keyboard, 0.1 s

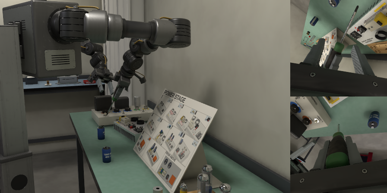R -140 279 1484, -41 83 39, 5 44 -90, 29. L -199 275 1550, 27 68 -68, 73 31 61, 54. Base. Camera 490, 0 19 98, 100 1 0

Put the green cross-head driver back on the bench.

R> a3 f8 i2 q3 j1 x28 L> f1 s1
